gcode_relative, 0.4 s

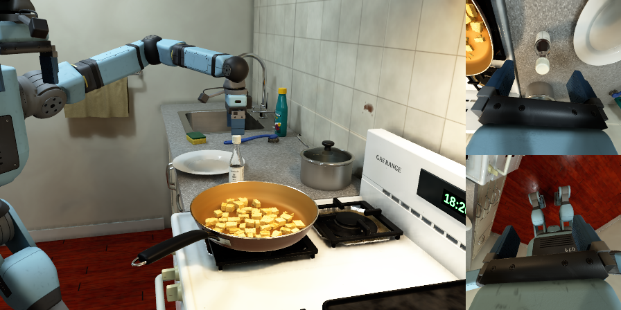R 432 21 418, 0 0 -100, 0 -100 0, 94. L 526 607 215, 0 0 -100, -64 77 0, 94. Camera 1155 -395 527, -51 80 -32, 84 54 0

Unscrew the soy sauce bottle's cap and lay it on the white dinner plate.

T2 G91 G1 X2.9 Y0.1 Z-20.0 A0.1 B0.1 C0.0 S55.2
